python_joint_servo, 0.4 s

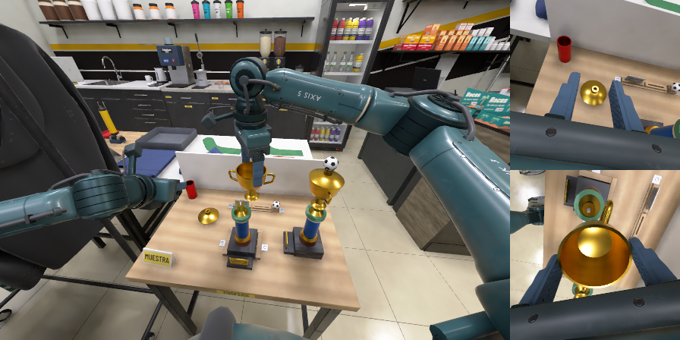R joints 103 23 -83 90 -79 101 -31, 462 -65 311, 1 0 -100, 99 17 0, 80. L joints 88 55 -92 127 36 -61 -109, 521 147 247, 79 -23 -57, -28 -96 0, 36. Torso joints 394. Base. Camera 116 -14 559, 81 -14 -57, -17 -99 0
right.servo_j([1.792, 0.398, -1.456, 1.564, -1.370, 1.770, -0.542])
right.gripper.move(0.080)
left.servo_j([1.534, 0.962, -1.614, 2.210, 0.624, -1.059, -1.908])
left.gripper.move(0.036)
torso.move(0.394)
base.move(0.000, 0.000, 0.000)

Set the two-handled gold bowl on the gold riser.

right.servo_j([1.797, 0.381, -1.448, 1.550, -1.359, 1.779, -0.560])
right.gripper.move(0.068)
